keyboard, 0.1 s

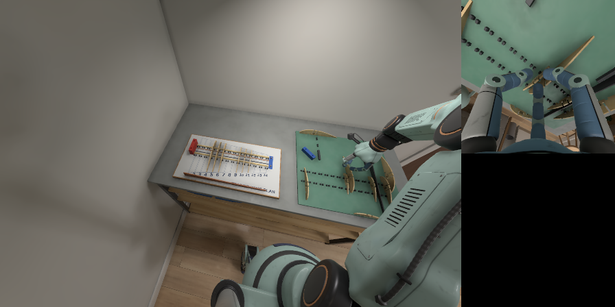R 559 637 349, -6 100 0, 100 6 1, 20, tips 0 -18 146, 15 9 146, -16 9 146. Base. Camera 737, 0 84 54, 100 0 0

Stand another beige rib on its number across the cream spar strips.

> d14 f7 s2 e3
